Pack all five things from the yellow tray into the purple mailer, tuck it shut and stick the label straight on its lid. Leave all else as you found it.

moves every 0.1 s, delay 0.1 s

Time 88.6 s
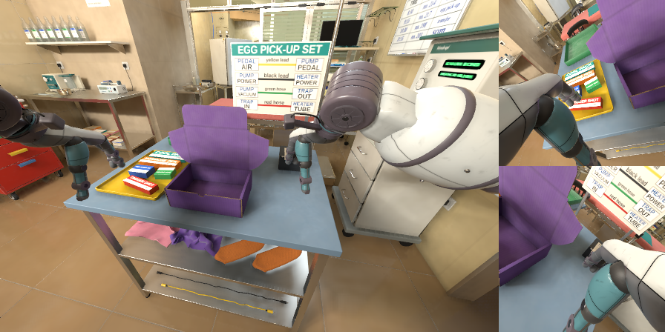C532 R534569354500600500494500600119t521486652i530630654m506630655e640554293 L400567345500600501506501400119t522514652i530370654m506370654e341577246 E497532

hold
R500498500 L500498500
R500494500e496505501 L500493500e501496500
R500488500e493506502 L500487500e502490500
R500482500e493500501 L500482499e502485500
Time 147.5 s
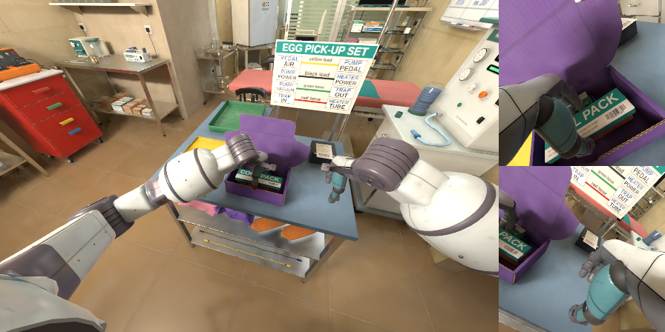C544 R569614341500600500528500596060t522518653i530598655m506598655e647592243 L509638377500600500466500406056t521479653i530402655m506403655e396614312 E516544

R501502509506497499500 L499489500t500503500i500497500m500497500
R503504517512494499500 L496479499501500500500t500508500i500493500m500494500e496491506
R504505520515493499500 L486472499502501499500t500508500m500494500e483486502
R504506520516494498500 L474470499504502497500t500505500i500497500e470484494
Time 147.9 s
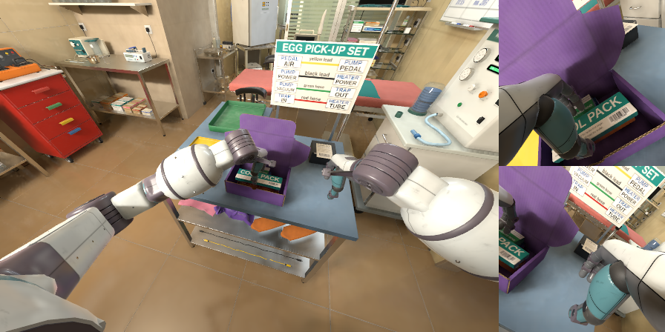C544 R570615348501599514521486597060t522518653i530598655m506598655e647593239 L506630377501600501466502406068t521486653i530396655m506398655e393610313 E516544

R504506521516494498500 L464477504509504495500m500499500e455484481
R503507521516493498500 L458488510512506493500i500501500e444483470
R504506521517493498500 L456493514513507492500e441479463
R505507521517493499500 L455494515514507491500
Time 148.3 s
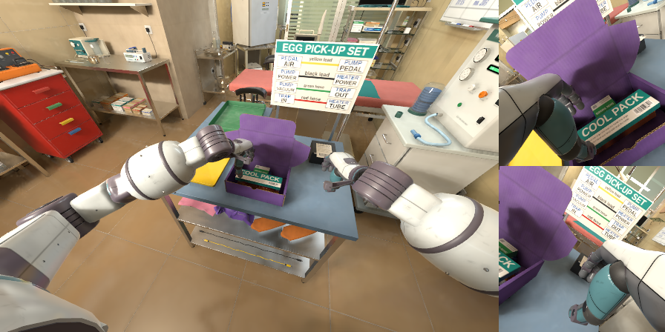C544 R572618358502593537511463592060t522518653i530598655m506598655e649596232 L490623381510598517459520411070t521487653i530396655m506397655e372603302 E516544

R505506522517493499500 L456495515514507491500
R505508522516493499500 L456497516514507492500
R505507522516493498500 L457497521514507492500
R504507520516494498500 L459499526513507492500
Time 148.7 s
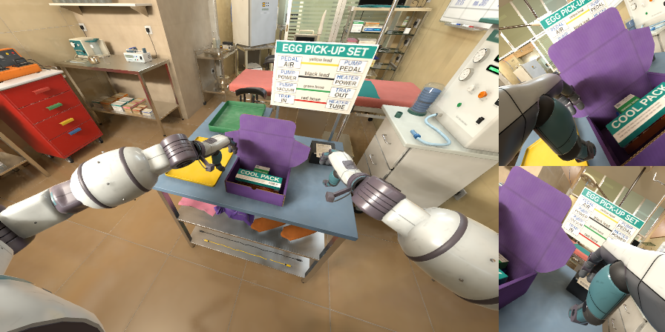C544 R573620369499582557501443582060t522518653i530598655m506598655e647601226 L472620390524591535454542422070t521487653i530396655m506397655e351590287 E516544

R502506513510496499500 L462502531512506492500
L464503536511505493500
L466503539511505494500
L469504538510505494500
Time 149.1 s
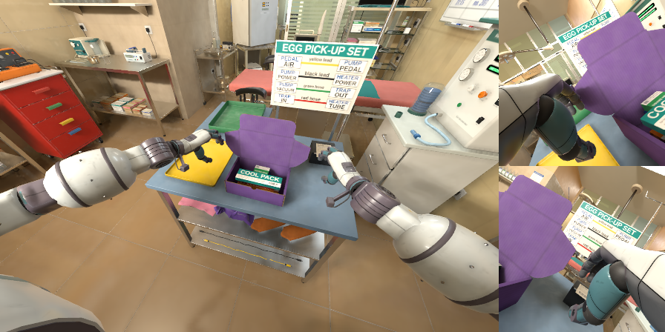C544 R574621372498577564497436577060t522518653i530598655m506598655e645605224 L457620405536581547452559435070t521487653i530396655m506397655e345583282 E516544

L480503524506503496500
hold
hold
hold
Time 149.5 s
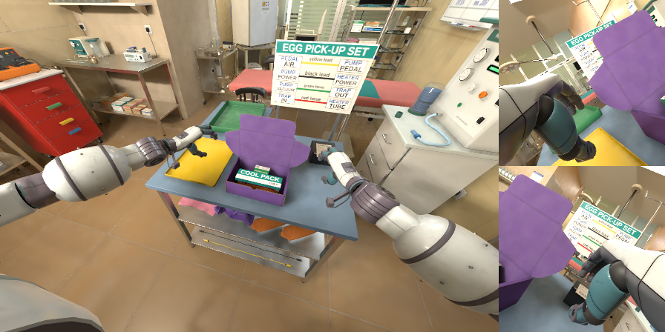C544 R574621372498577564497436577060t522518653i530598655m506598655e645605224 L453620411540577550452564440070t521487653i530396655m506397655e345580283 E516544

hold
hold
R496500514e496502514 L512501509t500497500i500503500m500504500
R491500526e490505526 L524500515t500495500i500505500m500505500
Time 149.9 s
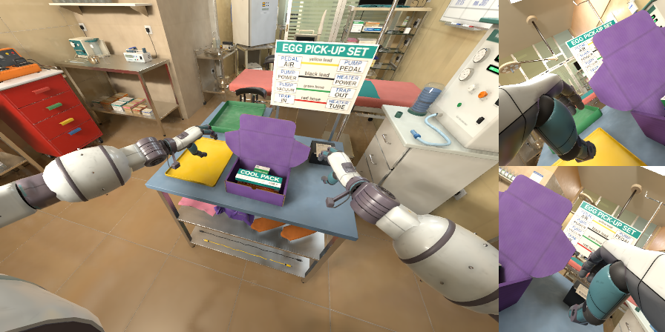C544 R574621375498577564497436577060t522518653i530598655m506598655e645605227 L455620412540577550453564440069t521487653i530397655m506397655e346582285 E516544

R485501524e488508525 L526500511
R482500513e489508517 L522500500i500502500m500501500
R480499499e491508508 L515500488t500492499i500505499m500503499
R481497491501500500500e494508502 L509498482t500501500i500501500m500501500
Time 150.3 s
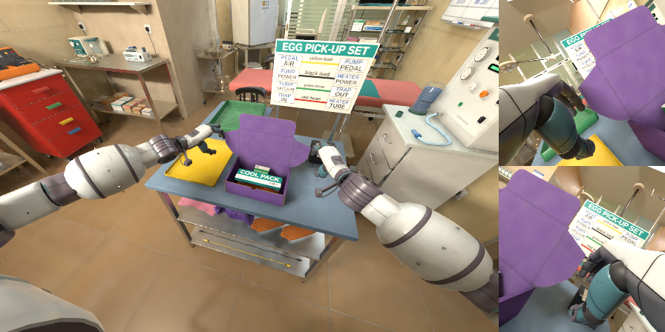C544 R566621380498577564497436577060t522518653i529598655m506598655e640608234 L464621412540577550452564439059t521482653i530402655m506401655e351588287 E516544

R485499486e496507497 L505498480t500501500
R484500485e497507496 L505501479m500499500
R481499487e496506499 L508500478i502497500
R479501489i503502500e494507502 L510501479i502496500e499508489
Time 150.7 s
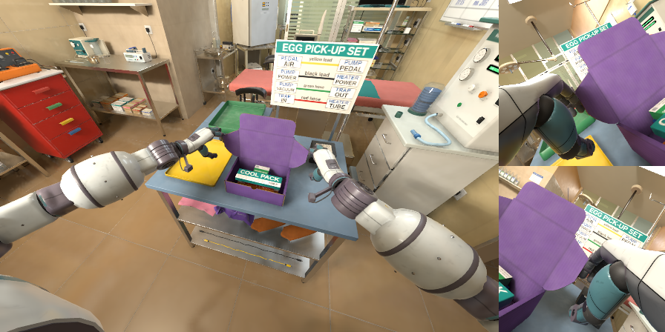C544 R560620375497576564498435576060t522518653i528597655m506598655e638611232 L465620404540576550454564439059t521482653i529403655m506402654e349592282 E516544

R479501491e492507505 L512501481i502497500e501508492
R478501494i503501500e491508507 L514501483i502498500e502510494
R479501497e490508509 L515501486e504511496
R479501499i501500500e489509510 L516501487e506512498
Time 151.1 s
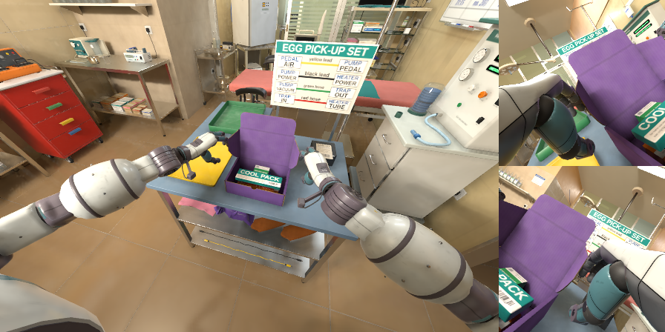C544 R551621372497576564498435576060t522518653i531599655m506598655e635615235 L471620397540577550453564439061t521482653i530400655m506402654e351597279 E516544

R479501501e488509512 L518500488e508513499
R479500502e487508513 L519500489e509514501
R479500503e487508513 L519500490i500501500e510514501
R482500502 L515500491e508511500
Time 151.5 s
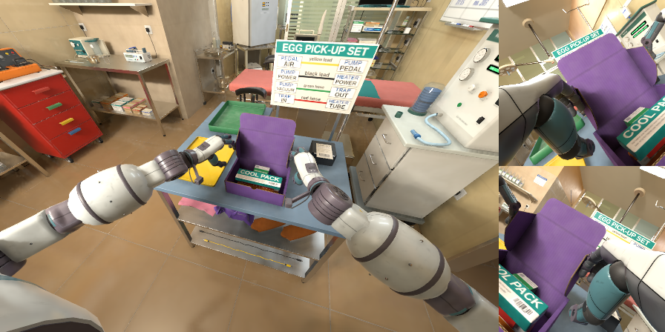C544 R542621372498577564498436577060t522518653i531598654m506598655e629619240 L478620392540577550453564439060t521482653i530401654m506402654e354603278 E516544

R499500494i500501500 L498500496e496497497
R518499486 L478499501e484482493
R528497481i499500500 L468499504e479475491
R527494482501500500500 L470499505e481472494
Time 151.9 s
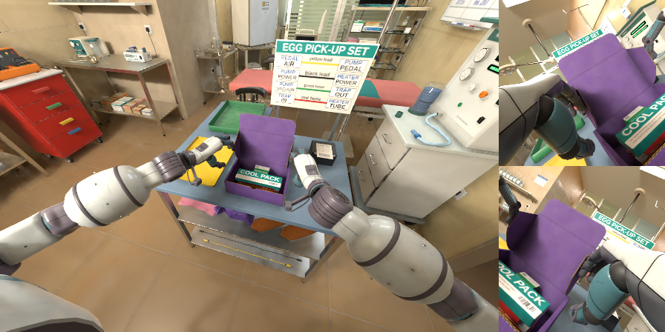C544 R547620367498577564497436576060t522518653i530598654m506598655e634616234 L472620392540577550453564440060t521482653i530402655m506402654e350598276 E516544

R516490487505502500500 L480496510497502502500e485465508
R505486493509505499500 L489494515494503505500e490459522
R499485496511506499500 L493491518493503505500i499500500e494459527
R497485498510505499500 L497491517493504505500e499467526
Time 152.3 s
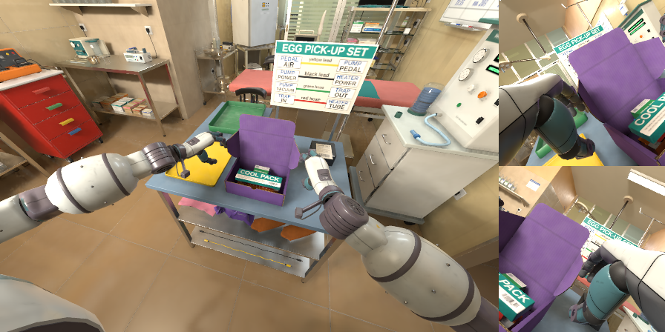C544 R552614364502569572501428569060t522518653i530598654m506598655e634619227 L466618397537582544448558437060t521482653i530402655m506402654e345583282 E516544

R496484498509505500500 L501490515493504505500e504477524
R496485498509505500500 L503489515493504505500e508487522
R493484500510505499500 L504489517492504506500e512496522
R486479504511505499500 L506486523490505508500e520502530
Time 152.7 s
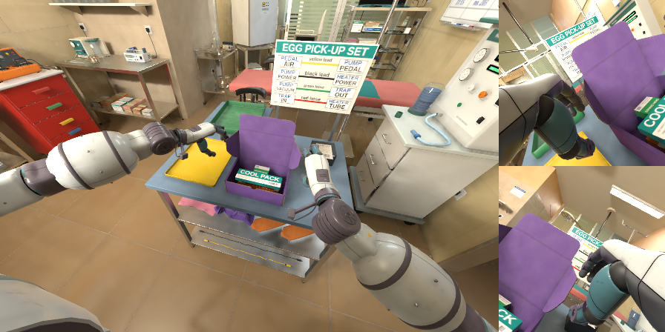C544 R550607363508558581505419558060t522518653i530598654m506598655e628625227 L466614404533589532440546435060t521482653i530402654m506402654e349577293 E516544

R479473511511505499500 L507483528487507509500
R471470519 L508482530486508509500
R465469525502501500500e468505547 L508483525489507508500
R463471527e468499551 L504491513494504505500
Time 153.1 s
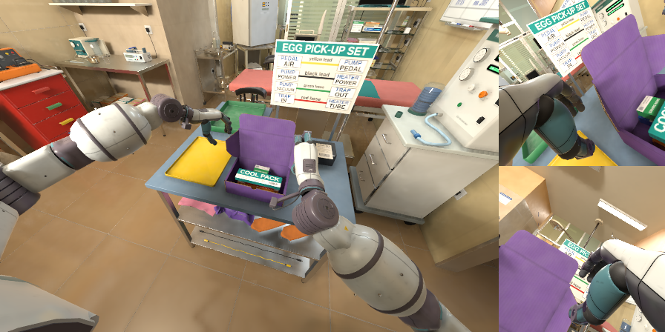C544 R538594370512550586507413550060t522518653i530598654m506598655e614631241 L469607414523596512428526436060t521482653i529402654m506402654e361577309 E516544

R462474528e466498549 L500497503
R461477530e464497547
R462481534e464494545
R464489538e464493540
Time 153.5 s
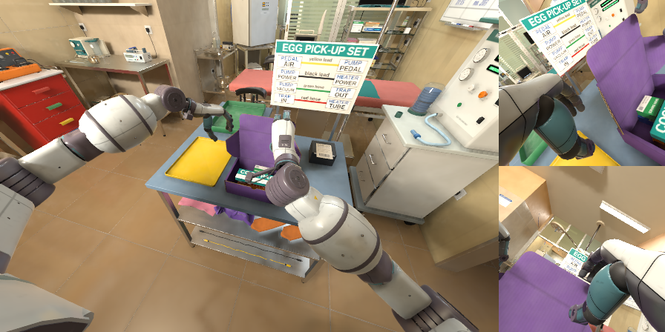C544 R522584384512550586507413550060t522518653i530598654m506598655e599630262 L469606415522597511427523436060t521482653i529402654m506402654e363577311 E516544

R471495535e470494531 L501501501
R485498519
hold
hold
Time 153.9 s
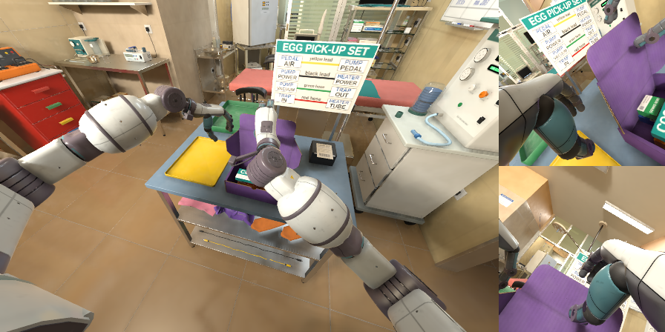C544 R514582393512550586507414550060t522518653i530598654m506598655e591628270 L469607415522597511427523436060t521482653i529402654m506402654e363577310 E516544

R501500499
hold
hold
R500502502 L499501501
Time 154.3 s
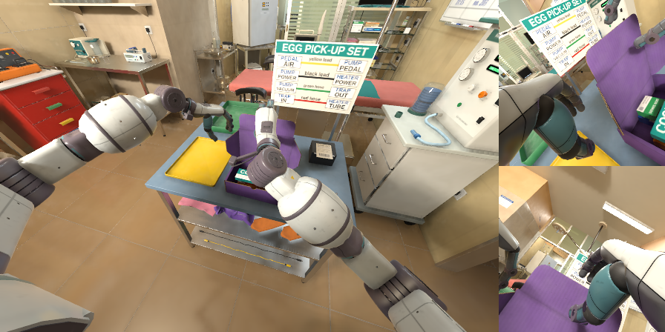C544 R514582393512550586507413550060t522518653i530598654m506598655e591628270 L469606415522597511427524436060t521482653i529402654m506402654e363577310 E516544

L499501500
L499500500
hold
hold
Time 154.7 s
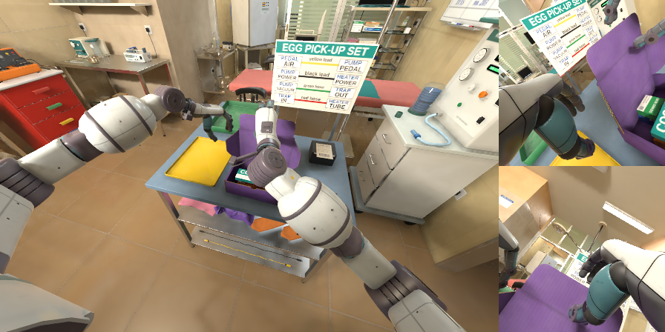C544 R514583394512550586507413549060t522518653i530598654m506598655e591628270 L469606415522597511427524436060t521482653i529402654m506402654e363577310 E516544

R504506513t500499500i500501500m500501500
R507511523t500495500i500504500m500504500
R505516518i500505500m500505500e501499500
R502519506
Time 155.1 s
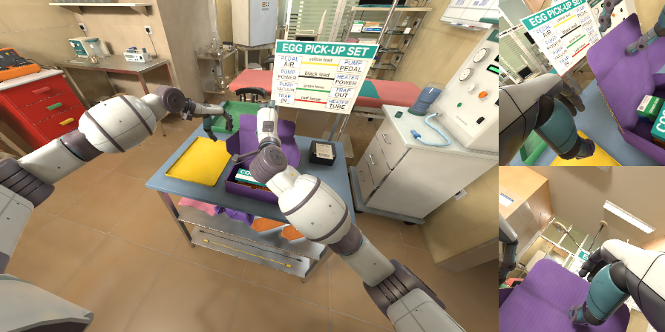C544 R516587400512550586507414550066t521515653i530601654m506601655e590628271 L469607415522597511427524436060t521482653i529402654m506402654e363577310 E516544

R498517493
R495513484
R493507479
R493505478e502507489
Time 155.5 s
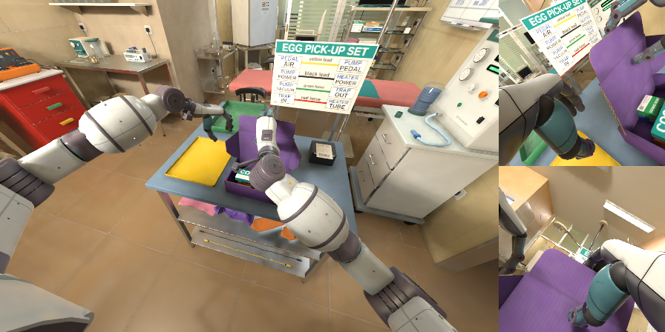C544 R514592395512550586507413549070t521513653i530605654m506603654e590632266 L469607416522597511427524436060t521482653i529402654m506402654e363577310 E516544

R493505478e503506490
R493505478i500497501
R492506477i500496501
R492507477
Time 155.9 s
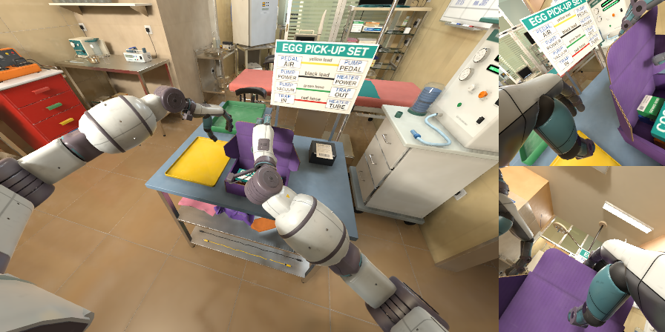C544 R511594385512550586507413549071t521513653i530606655m506603654e590635261 L469607415522597511427524436060t521482653i529402654m506402654e363577310 E516544

R493509478i500495500e501508487
R493511479i500495500e502507487
R494515482
R495519485
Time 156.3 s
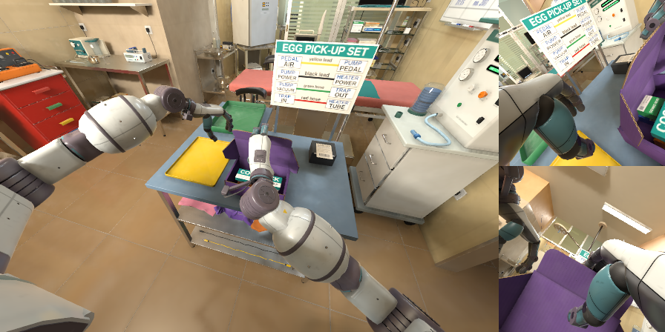C544 R508598376512550586507413549071t521513653i530605655m506603654e590639255 L469607416522597511427524436060t521482653i529402654m506402654e363577310 E516544

R497524491i500494500
R499527497e503506488
R501527504i500493500
R503528509i500491500
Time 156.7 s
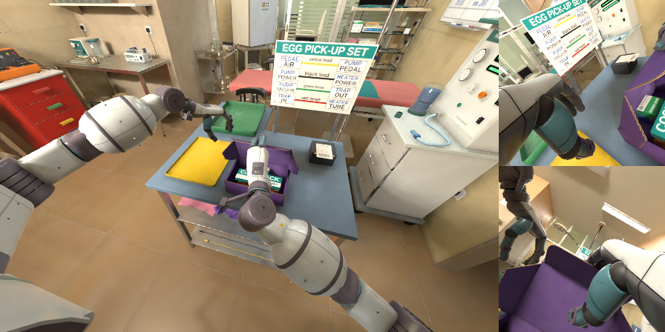C544 R507606374512549586507413548074t521513653i530608655m506607655e590641250 L469607416522597511427524436060t521482653i529402654m506402654e363577311 E516544

R505528514i500490500m500496500
R506528518i500489500m500494500
R507526520i500488499m500491500
R506523517m500484500e504497503
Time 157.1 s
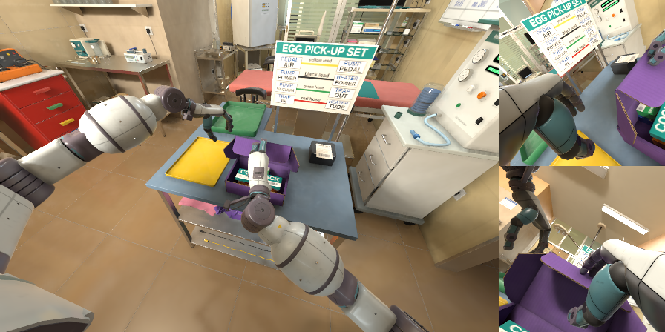C544 R509614379513547587506412547074t521513653i530601655m506614655e590642249 L469606416522597511427524436060t521482653i529402654m506402654e363577311 E516544

R503509501i500495500m500483499
R501490480i500504501m500495500
R512483465i500507501m500502500
R527482463499499500500m500505500e532495477
